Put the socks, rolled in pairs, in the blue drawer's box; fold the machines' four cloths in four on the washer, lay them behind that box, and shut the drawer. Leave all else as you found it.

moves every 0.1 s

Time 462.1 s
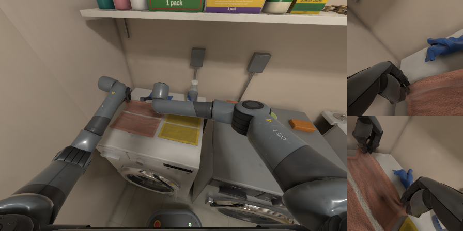C546 R479621387502600508490492599000t518551618i524557624m506557624r487552621e557565309 L424620402502600508510508401000t518457621i525441624m506442624r487448621e415596287 E500546

R496485483506500498500 L495484484507500498500
R496486483506500498500e507493501 L496486483506500498500
R496487483507500498500 L496487483507500498500
R496489482507500498500 L495489483507500498500
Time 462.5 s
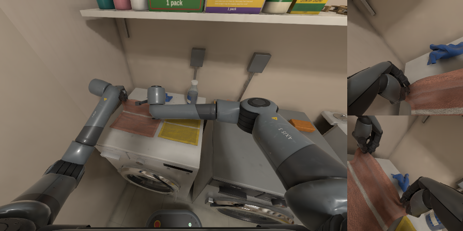C546 R477614379505598520490480598000t518551618i524557624m506557624r487552621e561563309 L422613394505598520510520402000t518457621i525441624m506442624r487448621e411602278 E500546

R496492481507500498500 L495491482507500498500
R496495482507500498500 L495493482507500498500
R496497482507500498500 L496496482507500498500
R496499482507500498500 L495499482507500498500e493511474
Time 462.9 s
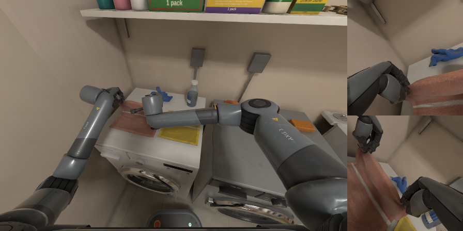C546 R475612371507595531489470595000t517551618i524557624m506557624r487552621e562563309 L420610386508595531511530405000t518457620i525441624m506442624r487448621e408607268 E500546

R496501482507500498500 L496502482508500498500e494511473
R496504482507500498500e497502500 L495504482508500498500e498511472
R496507482507500498500e495503500 L495506482507500498500
R496509482507500498500e494507499 L495509483507500498500
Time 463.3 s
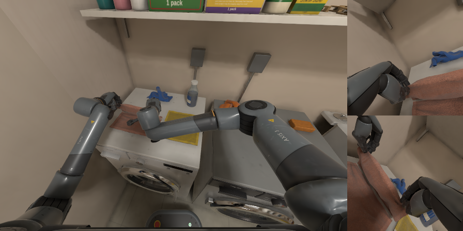C546 R473613365510591540488461591000t517551618i524557624m506557624r487552621e561565308 L418611379510591540512539409000t518457620i525441625m506441624r487448621e406612255 E500546

R496511483507500498500e493508499 L496511483507500498500
R496512484507500498500 L496512483507500498500
R496514484507500498500 L496513484507500498500
R496515484506500498500 L496515485507500498500
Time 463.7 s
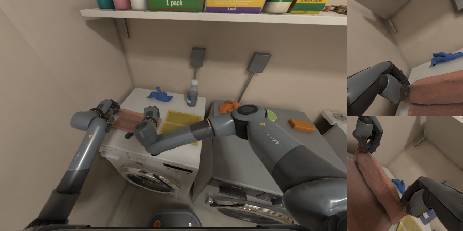C546 R471619357512585551486451586000t517551618i524557624m506557625r487552621e558569308 L416617372513585551513549414000t518456620i525441625m506441624r487448621e408616243 E500546

R497515485506501498500 L496516485506500499500
R497515486 L496515486
R498515487 L497514488
R499509493 L498509493
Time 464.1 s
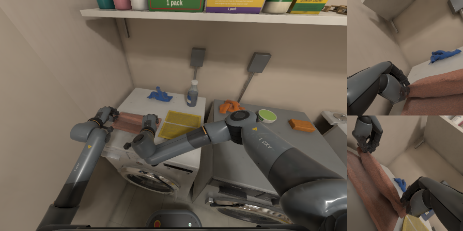C546 R470625351514583554486447584000t517551618i524557624m506557625r487552621e555574306 L415623366514583554514553416000t518456620i525441625m506441624r487448621e411618233 E500546

R500503498
hold
hold
R499500495e498497501 L498500495
R498500490 L497500490
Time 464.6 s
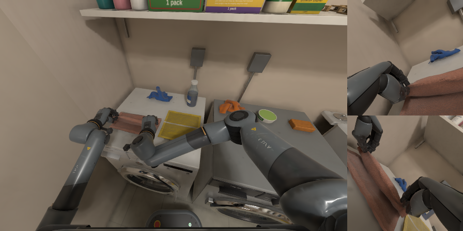C546 R469625350514583554486447584000t517551618i524557624m506557625r487552621e554574306 L414623364514583554514553416000t518456620i525441625m506441624r487448621e410618232 E500546

R497500488 L497499488
R497500488 L497499488
R497500489 L497500489
R497501490 L497501490
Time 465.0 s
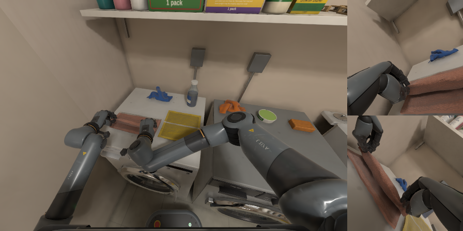C546 R468625345514583554486447584000t517551618i524557624m506557625r487552621e553575306 L413623360514583554514553416000t518456620i525441625m506441624r487448621e410618227 E500546

R499503494 L498504494
R500506499 L500507499
R501508502 L501508502
R501509503 L501509502
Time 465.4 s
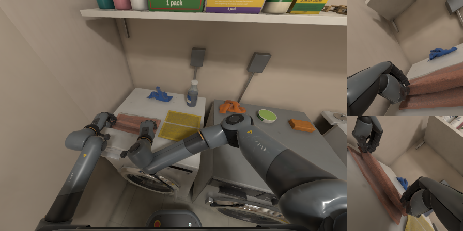C546 R468627344514583554487447584000t517551618i524557624m506557625r487552621e552576305 L413626359514583554514553416000t518456620i525441625m506441624r487448621e410618225 E500546

R501507503 L501507503
R501506503 L501505503
R501506504 L501505504
R501505504 L501505504
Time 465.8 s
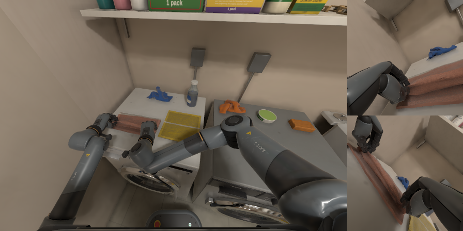C546 R468631346514583554486447584000t517551618i524557624m506557625r487552621e552577305 L413629361514583554514553416000t518456620i525441625m506441624r487448621e411618226 E500546

R501503502
hold
hold
hold
hold
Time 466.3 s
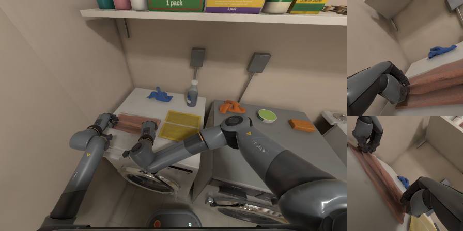C546 R468631346514583554486447584000t517551618i524557624m506557625r487552621e552578305 L413629361514583554514553416000t518456620i525441625m506441624r487448621e412619227 E500546

R501499500497500501500t503513494i499486494m500492496r500501500e502495502 L500500500497500500500t502481491i499517493m500508496r500499500
R501498500493500501500t501499500i500495498m500499498r499507500 L500499500494500501500t500495498i499507497m500502498r499493500
R500498500492500502500t500482504i501506500m500506499 L500497501492500502500t499511503i500497500m500495500r499489500
R500498500492500502500t499477505i501509501m500509500r499511500 L500497501492500502500t499516503i501493500m500492500r499492499
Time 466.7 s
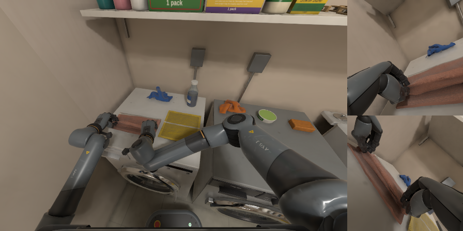C546 R468631346512587548487454588000t517548619i524558624m506558623r487557621e554576305 L413629361513587548513546412001t518458621i525441624m506440624r486442621e409617229 E500546

R500498500492500502500t500478505i501511501r499509500 L500497500492500502500t499518503i501492500m500492500r499491500
R500498500492500502500t500488502i501509501r499507500 L501498499492500502500t499511501m500496500
R501498499492500502500i500503500 L501498500492500502500t499504500i500498500
R500497499493499502500t500499500i500499500 L501497500493500502500r500499500
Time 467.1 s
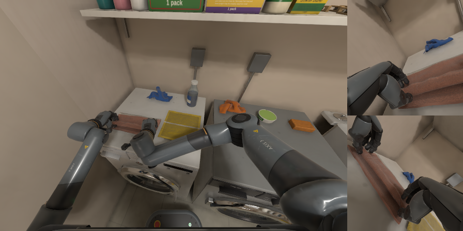C546 R468630346509593536489465593024t517527623i525569625m506566624r486566621e556576305 L413628360510592537512536407024t517474623i525433624m506433624r486433621e406616233 E500546

R500493500496499501500 L500493500495500502500t500499500
R500489500 L500490499
R500488499 L500488499500500500500
R501487500499500500500t500498500i500502500m500503500r500503500e502491503 L500487500500500500500t500503500i500496500m500496500r500496500
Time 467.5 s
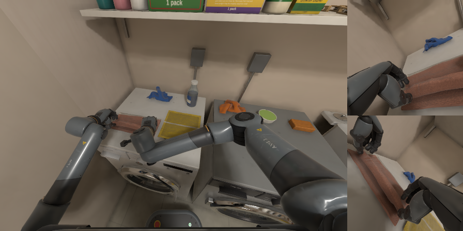C546 R468626345508594533488468594023t517527624i525567625m506566624r486567621e558575306 L413625360508594533512532406023t517473623i525433624m506433624r486433621e404614236 E500546

R506483502495501501500t500496500i500504500m500504500r500504500 L502483503495500501500t500504500
R511478503490501503500m500504500 L504479505490500502500
R514477503487500504500r500502500 L506477505487500503500
R513478503488499503500 L505478504488500503500
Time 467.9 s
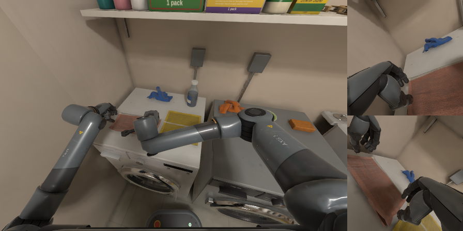C546 R472619346506597523490478597030t517523624i526570625m506570624r485570621e564571307 L414618361506597524511523403031t517477623i526430625m506430624r485430621e400610246 E500546

R508486501493500501500 L502485502493501502500
R502495500 L500495500497501501500
R499499500500500500500
R499500500
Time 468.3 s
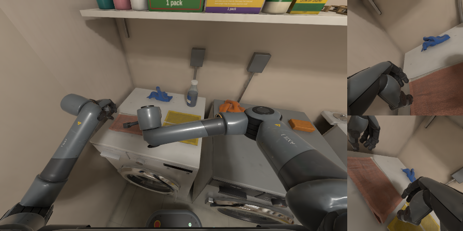C546 R474614346504599514490486599031t517523624i526571625m506571624r485571621e567569307 L415613361504599514510514401031t517477623i526429625m506429624r485429621e398607251 E500546

R503501499 L503500499
R516502496498502501500 L518502495498502501500
R529504493496504501500e526500494 L533504492496505502500
R536505491495505501500e531500491 L540504490496507502500
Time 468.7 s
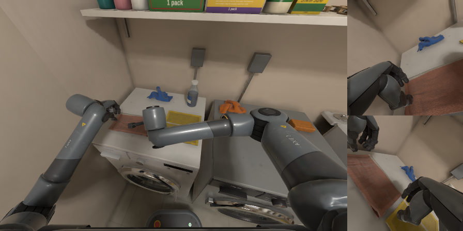C546 R481615344503599511493489599031t517523624i526571625m506571624r485571621e573570305 L422614359503599511506511401031t517477623i526429625m506429624r485429621e399608252 E500546

R537505491495505502500e533502488 L541505489496507501500
R536505490495505502500e531501487 L540506489495506501500
R535505491495505501500 L539506490495506502500
R534505492496505501500 L539505491496507501500
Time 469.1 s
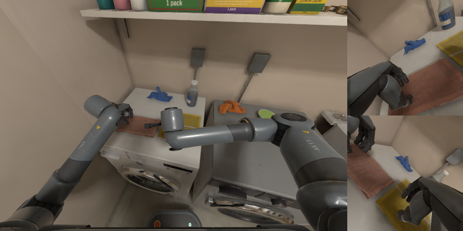C546 R496618340501600504501496600031t517523624i526571625m506571624r485571621e587570299 L440616354501600504496504400031t517477623i526429625m506429624r485429621e402609255 E500546

R534506492496505501500 L539506490496507501500
R531507491497504500500 L537505490497506501500
R529508492498504500500 L535505491499506500500
R526508493499503500500e521496484 L533506491499505500500
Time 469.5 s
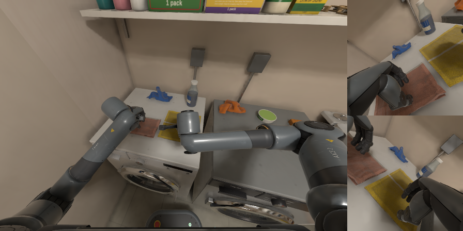C546 R510621336500600500507500600031t517523624i526571625m506571624r485571621e598571291 L456619350500600500487500401031t517477623i526429625m506429624r485429621e406611259 E500546

R525508493500503500500e520495484 L532507491500505500500
R526509493500503500500e519496483 L532507492500505500500
R526509494500504500500e518496483 L533506492500505499500
R526509494500504500500 L533506492500506499500
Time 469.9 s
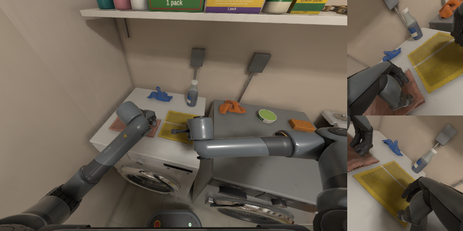C546 R522624333499600500512500599031t517523624i526571625m506571624r485571621e607568284 L470622346500600500479500402031t517477623i526429625m506429624r485429621e411613261 E500546

R524508494500503500500 L532507491500506500500
R514505496 L532507491500505500500
R504502498 L530506492500505500500
R500500500 L518504495
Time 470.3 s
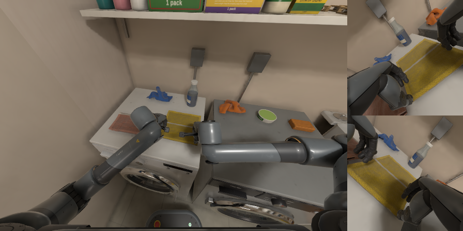C546 R528627331499600500515500599031t517523624i526571625m506571624r485571621e611567279 L484625343499600500471500404031t517477623i526429625m506429624r485429621e416614264 E500546

hold
hold
hold
hold
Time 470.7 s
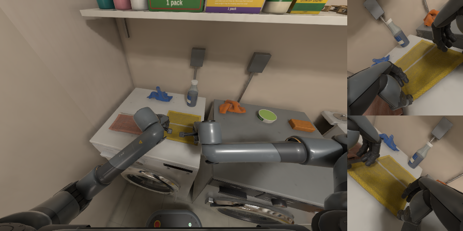C546 R528627331499600500515500599031t517523624i526571625m506571624r485571621e611567279 L486625342500600500471500404031t517477623i526429625m506429624r485429621e417614264 E500546

hold
R499505499502500499500 L500505500502500499500
R499510498504500498500 L499510499504500499500
R499513498505500499500 L499513498505500499500
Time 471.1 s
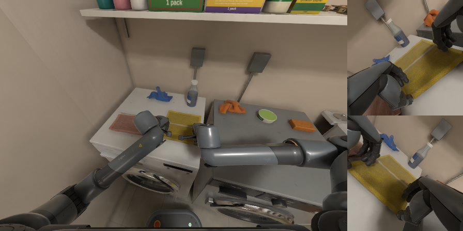C546 R528629331501600504515496599031t517523624i526571625m506571624r485571621e611569279 L486628342501600504471504405031t517477623i526429625m506429624r485429621e416615262 E500546

R499513498505500499500 L500512498505500498500
R499509498 L500509499503500499500
R500506499 L500506500
R500505500 L500505500
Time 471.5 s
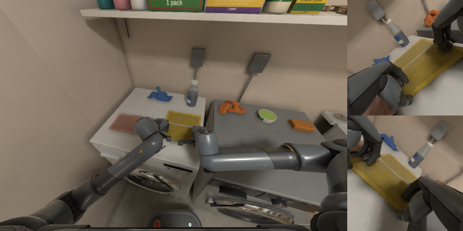C546 R528633331502600507515492599031t517523624i526571625m506571624r485571621e610572278 L486632342502600508471508405031t517477623i526429625m506429624r485429621e415616258 E500546

R500504500 L500504500
L500502500e497498500
hold
hold
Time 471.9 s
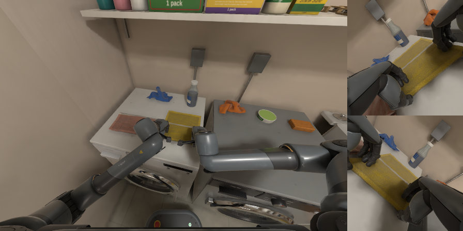C546 R528634331501600507515492599031t517523623i526571625m506571624r485571621e610573278 L486632342502600508471508405031t517477623i526429625m506429624r485429621e414616258 E500546

hold
R501504501t500502500i500498500r500496500 L500502501t500498500i500501500r500504500
R501504503t501509499i500494499m500498500r501494500 L501502503t501489498i500506499m500503499r500505500
Rt502519495i499489497m500495498 Lt502478494i499512497m500506498
R501504504t503529490i499484495m500491497 L501502504t503470489i499517495m500509497r500503500
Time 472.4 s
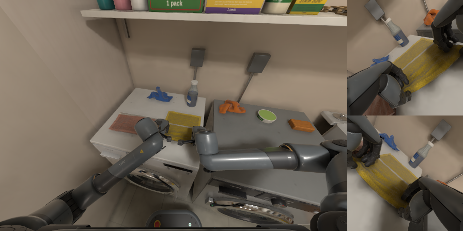C546 R528634332502600507515493599014t518535621i525563623m506567623r486565621e610573278 L486633343502600507471508405011t518463620i525437623m506433623r486434621e415616258 E500546

R501503504t503527489i499485495m500491497r500497500 L501501504t503476491i499514496m500508498r500503500
R501501502t502517493m500493499 L500500503i499510497m500507499r500504500
R501500502i499489497r500497500 L500500502t502487495i499511497r500504500
R501501503t502515494m500496500r500497500 L501500502t502486494i499513496m500506499r500504500
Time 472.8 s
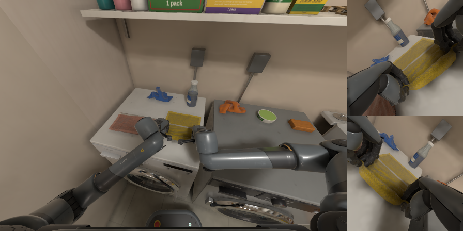C545 R528634333502600507515492599001t518543619i525560623m506561622r486562621e610573279 L486633344502600508471508405000t518455619i525439623m506439622r486438621e415616259 E500546

R501501503t502516493i499487496m500495499r500496500 L501501503t502485494i499514496m500506499r500504500
R501501503t502517493i499486496m500494499r500496500 L501501503t502484493i499515495m500507499r500504500
R501501503t502518492i499485495m500494498 L501500503t502483492
R500501503m500494498r500498500 L500501503t503482491i499516494m500507497r500503500
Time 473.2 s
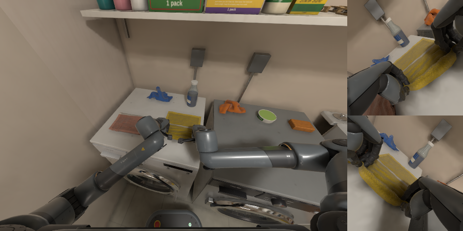C545 R528634334502600508515492599000t518543620i525559624m506560623r486558621e610573279 L487633345502600508471508405000t518456619i525440624m506441623r486443621e416616260 E500546

R500502504t503520491i499484494m500493498r500497500 L500501503t503481491m500507497
R501502504 L501501503i499516494r500502500
Li499517494m500507497
Rt503521490i499483493m500492497r500499500 Lm500508497r500501500
Rr500499500 Lr500501500
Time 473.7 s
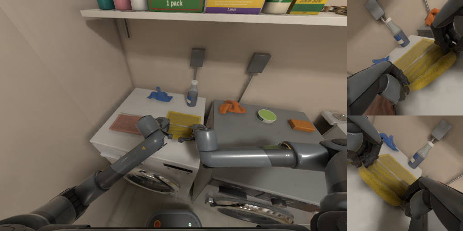C545 R528634335502600508515492599000t518544620i525559624m506559624r487555621e610572279 L487633346502600508471508405000t518456620i525441624m506442624r487445621e416615261 E500546

Lt503480490i499517493r500501500
Rr500499500 Lt503479490m500508497r500501500
Li499517493
Li499518493r500501500
hold
R500501501 L500501501m500509496r500501500
R501497504e500495502 L501497505t503478489
R502492509i499482493e501491503 L502491509
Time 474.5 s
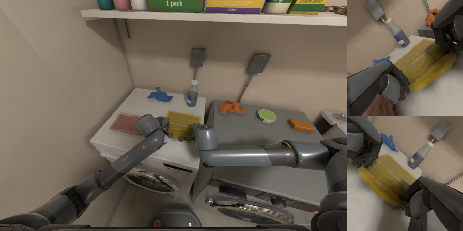C546 R529633336502600507515493599000t518544620i525559624m506559624r487554621e610572279 L487632347502600507471508405000t518456620i525441625m506442624r487447621e416615261 E500546

R503487511 L503487512i498519492
R503485512499500500500 L503485512499500500500r500501500
R503485512497500501500t503522490m500491497r500499500 L503485512496500501500
R504484514495500502500t503522489 L503485514495500502500m500509496
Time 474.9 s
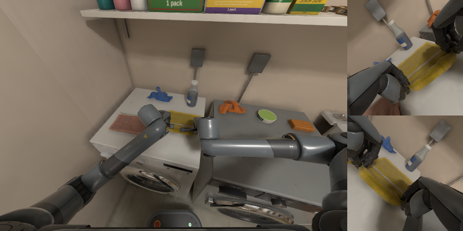C546 R530627341501600504515496599000t518543621i525559624m506559624r487554621e610568280 L488625352501600504471504404000t518456620i525441625m506442624r487448621e419613268 E500546

R504485515494500502500i498482493 L504485516494500502500
R504486516493500501500t503523489i498481493m500491496r500499500 L504485516493500501500
R504486516493500501500 L504486516493500501500
R504487516493500502500t503524488i498481492m500491496r500499500 L504488516493500502500
